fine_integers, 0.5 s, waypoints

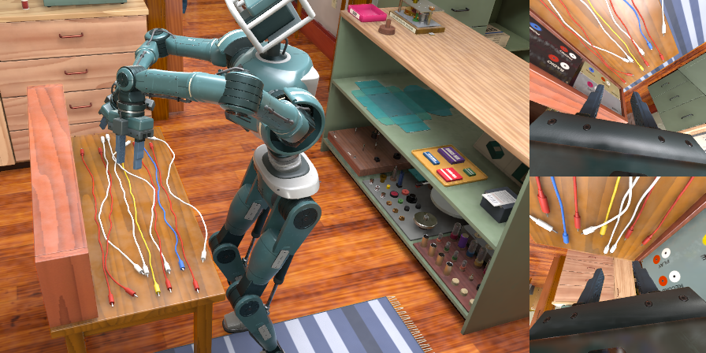R 474 -295 998, 25 -53 -81, 84 53 -9, 51. L 481 200 1165, 15 25 -96, -58 80 12, 48. Base. Camera 618 1392 1979, -32 -75 -58, -94 35 7
47429,-29481,99755,12215,22891,-5041,5100,48067,19975,116539,-8775,27701,2845,4830,0,0,0

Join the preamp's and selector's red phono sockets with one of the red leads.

53213,-29717,96087,13959,20577,-5791,3550,53122,31264,101288,-14857,22569,4759,3580,-5,3,0
